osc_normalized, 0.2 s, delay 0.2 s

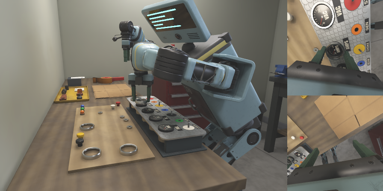R 448 -324 1077, 0 0 -100, -22 -98 0, 110. L 414 110 913, -1 0 -100, -92 40 1, 59. Base. Camera 544 1014 1152, -15 -96 -24, -99 15 0

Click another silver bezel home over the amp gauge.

[0.000, 0.000, 0.000, 0.000, 0.000, 0.000, -1.00, -0.001, -0.001, -0.039, -0.001, -0.007, 0.000, 0.15, 0.000, 0.000, 0.000]
